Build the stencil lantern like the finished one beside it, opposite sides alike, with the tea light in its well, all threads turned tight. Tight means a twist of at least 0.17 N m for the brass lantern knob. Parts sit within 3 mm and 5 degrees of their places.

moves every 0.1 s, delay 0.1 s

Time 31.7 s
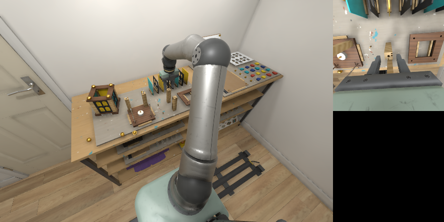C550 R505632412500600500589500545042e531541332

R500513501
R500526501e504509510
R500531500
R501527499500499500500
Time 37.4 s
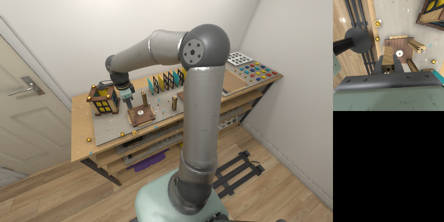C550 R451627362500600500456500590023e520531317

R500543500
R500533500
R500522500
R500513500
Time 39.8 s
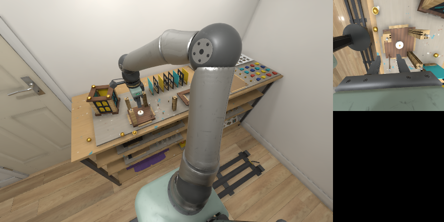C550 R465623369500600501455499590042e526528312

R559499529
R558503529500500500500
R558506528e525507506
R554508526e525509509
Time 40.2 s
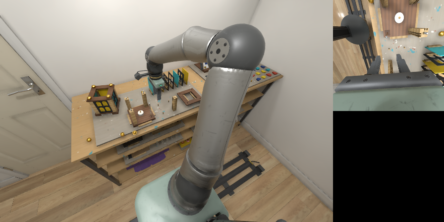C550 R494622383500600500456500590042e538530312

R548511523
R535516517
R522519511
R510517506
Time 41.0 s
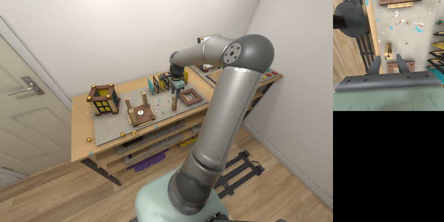C550 R514632393500600500456500590042e547535318

hold
R500513500
R500526500
R499530500
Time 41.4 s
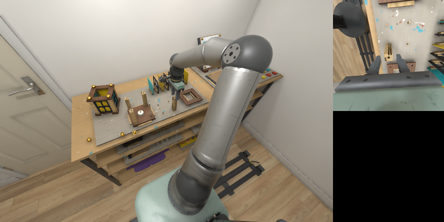C550 R514636393500600500456500590042e547535319

R499527499
R500520500
R500512500
hold
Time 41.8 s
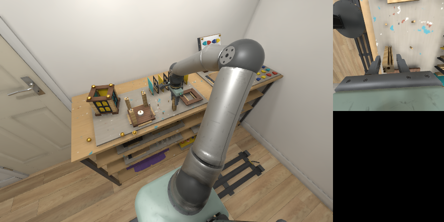C550 R514647393500600500456500590042e547540325

R500501500
R500500500500500500460
R500500500500500500460
R500500500500500500462
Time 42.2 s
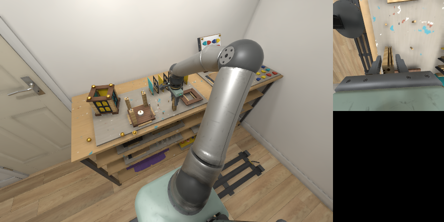C550 R514647393500600500456500590024e547540325

hold
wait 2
R500493500
R500485500500501500500
R498472499500507500500
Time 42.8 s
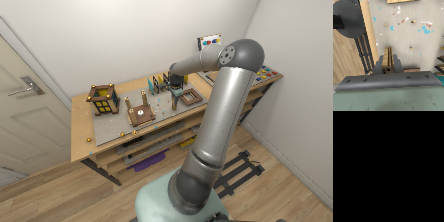C550 R514645393500600500456500590023e547539324

R493462497500517500500
R482455492500532500500
R472454487500544500500e474480474
R465458483499550500500e472482475
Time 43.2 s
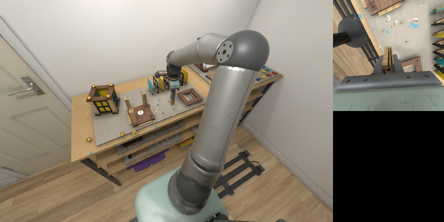C550 R509628391500600500491500600023e541532316

R461462481499552500500e471485476
R458466480500552500500e474488478
R458469479500550500500
R461474481500542500500
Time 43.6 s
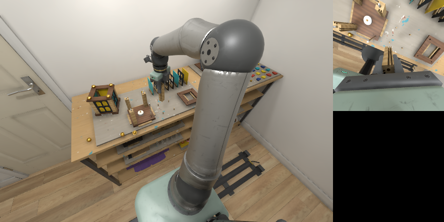C550 R489610381500600500571500571023e527524303

R466480484500532500500
R474487487499520501500
R481495491499509501500
R489503495
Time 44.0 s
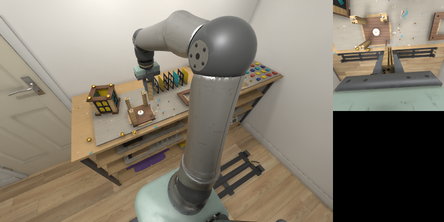C550 R477604375500600500590500544023e522523300

R497507498
R500505500
hold
hold
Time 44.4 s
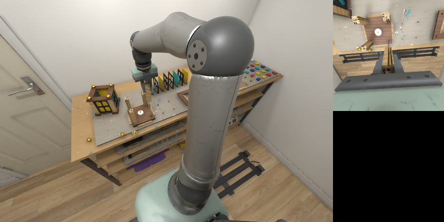C550 R476606374500600499590501544023e522524301

hold
R501505500501500500500
R501509500
R500511500
R500511501
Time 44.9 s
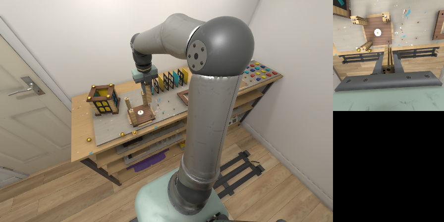C550 R476608374500600500590500544023e522524301

R500509500
R500506500
R500504500
R500503500
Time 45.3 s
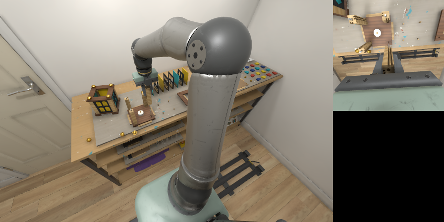C550 R476612375500600500590500544023e522524302

hold
hold
hold
R500510500
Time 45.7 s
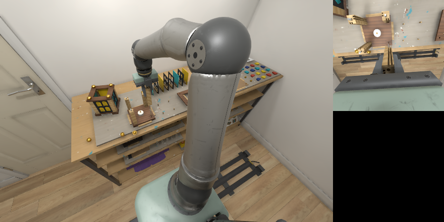C550 R476613374500600500590500544023e522524302

R500522500
R500536500
R500544500
R500546500e502511524
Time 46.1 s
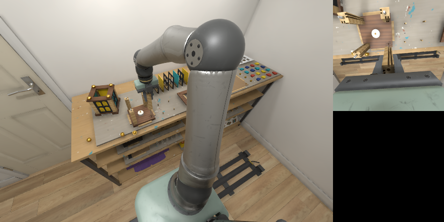C550 R476627374500600500590500544023e522527309

R500543500
R501533500
R500522500
R500513500
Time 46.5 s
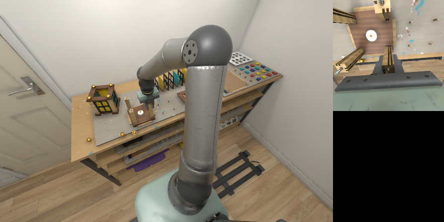C550 R476641374500600500590500544023e522530316

R500508500
R500504500
hold
hold
R500500500500500500513
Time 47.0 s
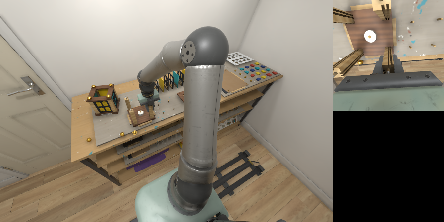C550 R476644375500600500590500544023e522531318

hold
hold
R500500500
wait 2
R500493500
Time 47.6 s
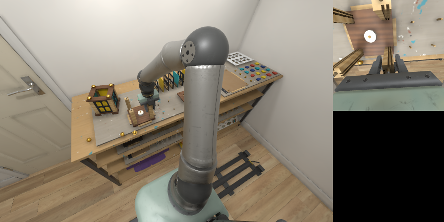C550 R476644374500600500590500544036e522531318

R500484500
R500470500
R500457503
R499450515
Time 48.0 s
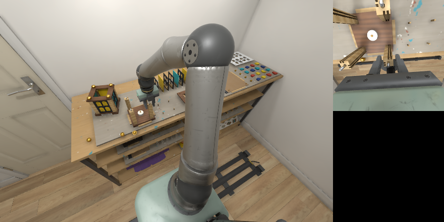C550 R476635375500600500590500544036e522529314

R498451530500500500486
R497464546
R496478557e500523543
R496492564499499499500
